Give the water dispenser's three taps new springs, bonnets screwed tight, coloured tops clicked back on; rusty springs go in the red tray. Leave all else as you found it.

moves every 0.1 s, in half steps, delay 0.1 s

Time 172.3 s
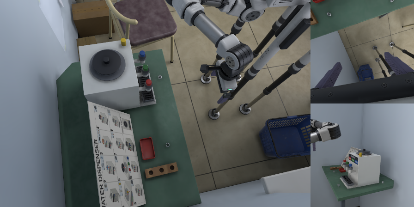C570 R570711344500600499487501599110e528669424

hold
R500494500
R500482500e500482500
R500464500e500464500
R500452500e500454500
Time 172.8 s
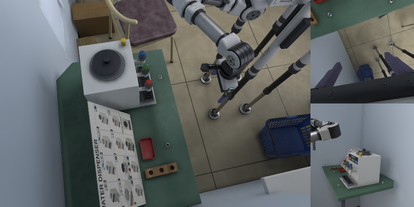C570 R570707344500600499487501599110e528665424

R500450500e502454500
R500454500e502458500
R500462500e500462500
R500464500e498462500
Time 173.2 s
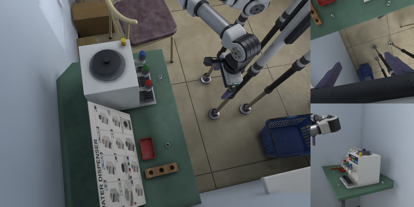C570 R570697345500600499487501599110e528656424

R500474500e498466500
R500488500e498482500
hold
hold
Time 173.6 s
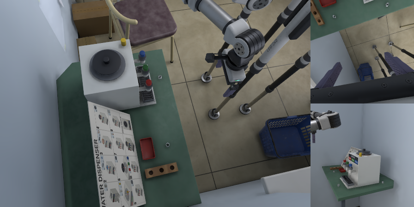C570 R570694345500600499487501599110e528652424

hold
hold
B501500502
B504499512
B510499529
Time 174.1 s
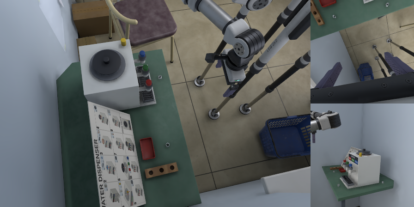C570 R570694344500600499486501599110e527652422

B516498545
B519498551
B517498547
B512499533
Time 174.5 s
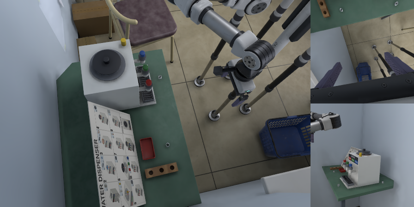C570 R577694332500600499474501596110e525652403

hold
hold
hold
hold
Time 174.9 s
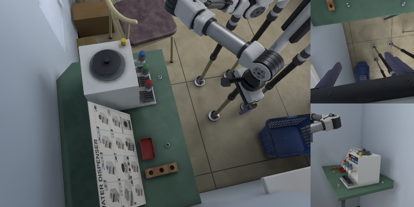C570 R580694328500600499470501595110e525652399

hold
hold
hold
R483506508500500502500
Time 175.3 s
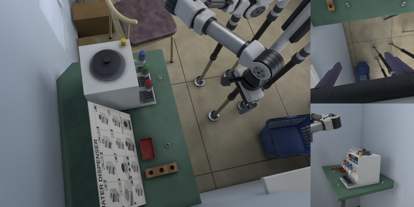C570 R580694328500600499470501595110e525652399

R462514518500502504460
R438522529500502504460
R425528536497502506460
R415532541497504506500
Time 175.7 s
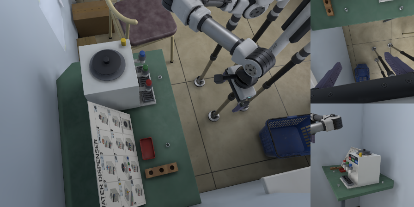C570 R573696331498600499471500596110e522654405

R411532542499504508500
R411532542499504508460
R411532542499504508460
R410532544499504508472
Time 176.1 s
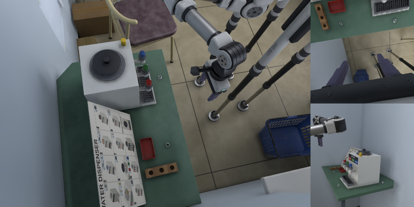C570 R554703340493600498473501596067e518659422

R410532544499504508500
R411532542499502508500
R411532542499502508500
R409532542499504508500
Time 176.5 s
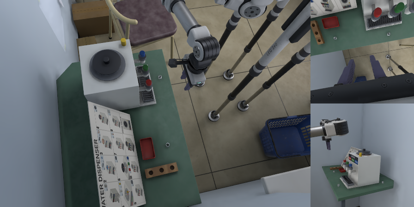C570 R533711350487599497475500597039e517665441

R411532542499504508500
R415532541497504508500
R421528537497504508500
R438522529
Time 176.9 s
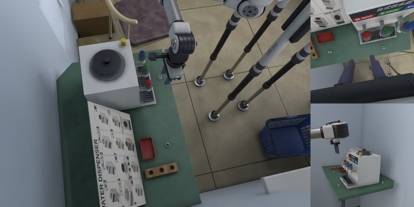C570 R516717358483598496478500598039e518669451

R460514520500500504500
R481508510
R494502503
hold
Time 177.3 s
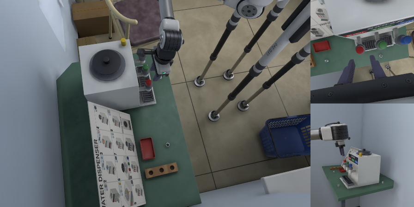C570 R507721363480598495479500598039e519671456

hold
R491516495500502500500
R483534490
R478548485
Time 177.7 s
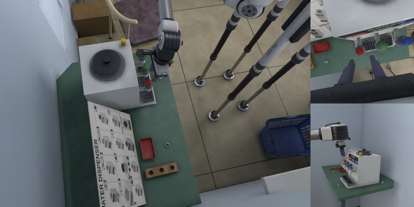C570 R505724362480598496480500598039e519672455

R477552487
R485548492e495532489
R494540497
R500526500
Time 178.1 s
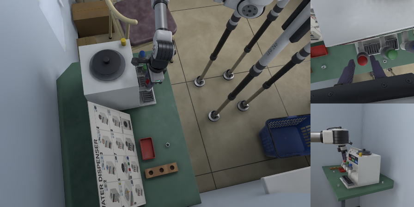C570 R501734360480598496479500598039e518678453

R502514500
hold
R500500500
R500500500500500500475
hold
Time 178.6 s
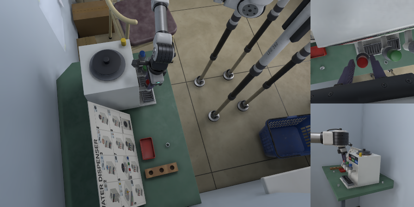C570 R501736360480598496479500598039e518679454

hold
hold
hold
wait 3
R500494500
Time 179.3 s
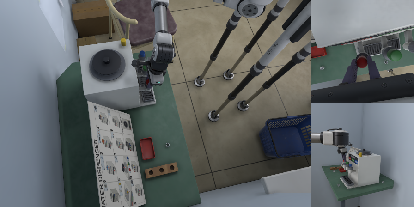C570 R501736360480598496479500598025e518679454

R500488500
R500484500
R500480500
hold
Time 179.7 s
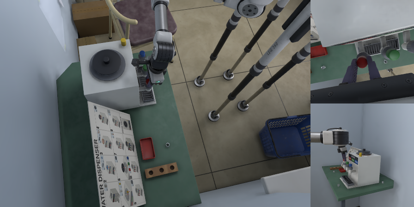C570 R502733360480598496479500598025e518678454

R500496500
hold
hold
R506482503
R515466506
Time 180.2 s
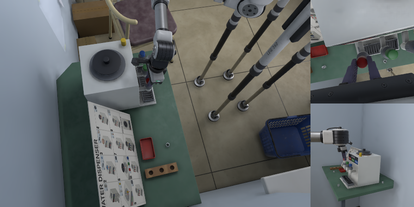C570 R502732360480598496479500598025e518677453

R539472511
R556496517
R552532520
R536566520
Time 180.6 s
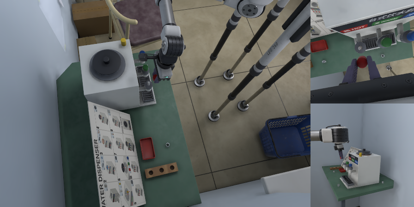C570 R510728363479598496479500598025e519674456

R524590521
R520602522
R517606524e510560521
R517606524e512564519
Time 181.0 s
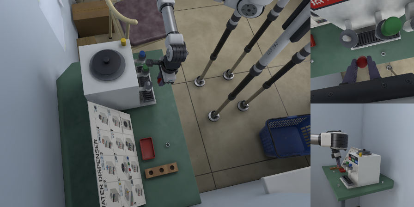C570 R516751368480598496479500598025e520685461

R516602522e512556516
R514594518e511546511
R511580513e509540507
R507566509e508534503
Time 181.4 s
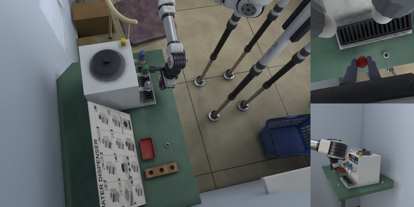C570 R519771372480598496479500598025e523696463

R504554504
R502546502
R502530502
R500514500500500500511
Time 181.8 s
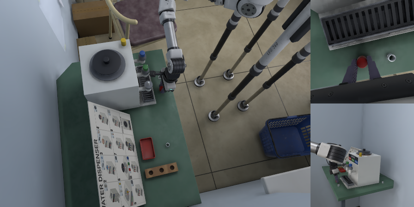C570 R519780373480598496479500598025e524701463

hold
hold
hold
hold
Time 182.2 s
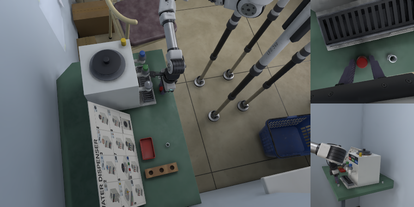C570 R519781373480598496479500598036e524701463

R500500500
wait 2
R500482500
R500458500
R498432500e495468506
R494414497500500500512e495462506
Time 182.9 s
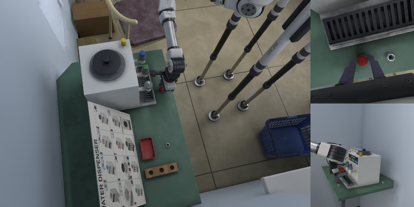C570 R519775373480598496479500598036e523697464

R489404493e494456501
R483400488
R480400486
R476400483
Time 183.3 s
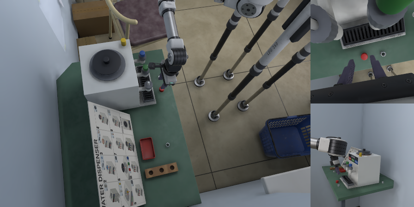C570 R517754371480598495479500598048e521686464

R474400481
R470404480
R459422471e491468473
R450444464e488480460
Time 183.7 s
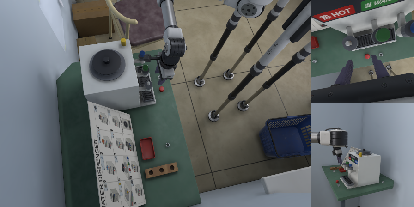C570 R511733367480598496479500598048e520676459

R452470466e490490467
R463488474
R480498486
hold
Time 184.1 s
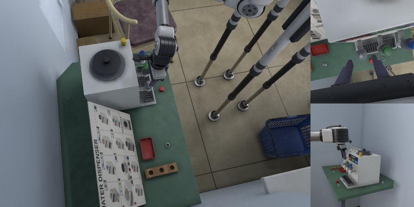C570 R502728360480598496479500598048e518674453

hold
hold
R500516500
R500532500
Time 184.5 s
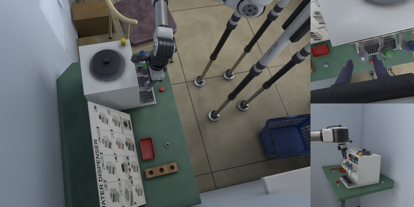C570 R501729360480598496479500598048e518675454

R500544500
R500546500
R500544500
R500538500
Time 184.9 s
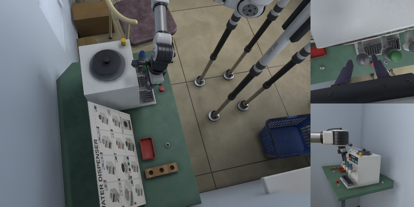C570 R501738360480598496479500598048e518679454

R500526500
R500512500
hold
hold
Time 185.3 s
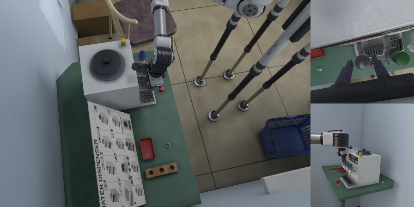C570 R501742360480598496479500598048e518681454

R500500500500500500476
hold
hold
hold
hold
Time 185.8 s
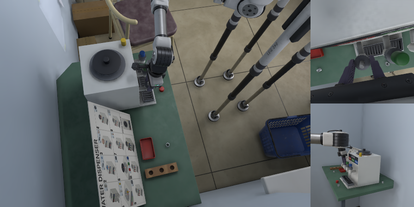C570 R501742360480598496480500598036e518681454

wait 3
R500500498508468501500
R500500498514436504500
R500500500516418504500e500486498
R500500500518416504500
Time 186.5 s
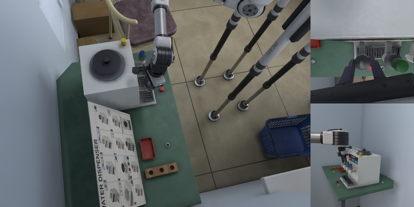C570 R501742360480598495446494584036e518679454

R500500500520418504500
R500500500520424504510
R500500500514452504500
R500500500507482505500
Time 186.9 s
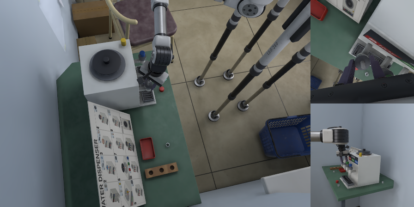C570 R501741360481598494413486547037e518676454

hold
hold
R500500500502500502500
R500500500500508500500
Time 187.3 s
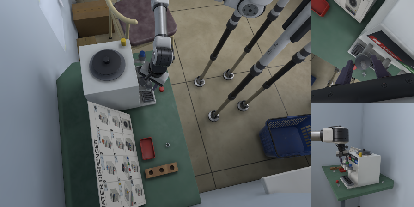C570 R501741360480598495412484545046e518675453

R500500500492546499500e500514502
R500500500482586498500
R500500500478606496500
R498498502476610495500e498524502
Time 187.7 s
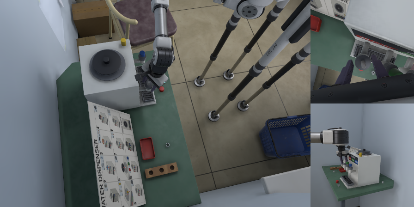C570 R501741360480598496446492584046e518678453

R500500500476612495500
R500502500476612495500
R500502500478612496500e500534496
R500500500478612496500
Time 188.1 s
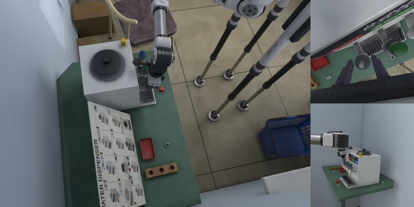C570 R501742360480598496515507599046e518682454

R500500500476612497500
R500500500476612497500
R500500500476610495500
R500502500478610496500e504540498
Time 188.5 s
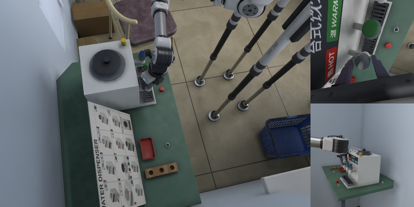C570 R501742360480598496587520546046e518691453

R498500500478612496500
R500500500478612496500
R500500500476612497500
R502500500476610497500e502512498
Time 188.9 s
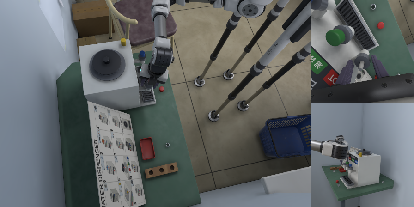C570 R501742360480598496592517465046e519698452

R500500500478610496500
R500500500478612496500e498496498
R500502498476612495500e500498502
R500500500476612495500e500500498
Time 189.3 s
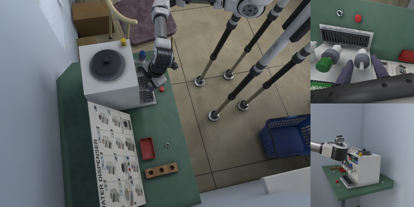C570 R501742360480598496546506411046e519699452

R500500500476612495500e500498500
R500500500478612496500
R500500500478610496500e500498502
R500500500478604496500e500498502
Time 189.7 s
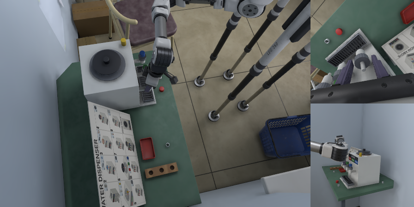C570 R501742360480598495458487410046e520699452

R500498502486566498500
R500500500
R500500500500504500500
R500500500500500500477
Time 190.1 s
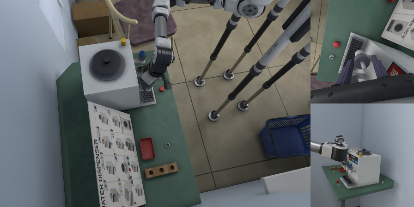C570 R501742360480598495433483427046e520700452

hold
R500500500
R500500498500500500500
R500500498502492500500
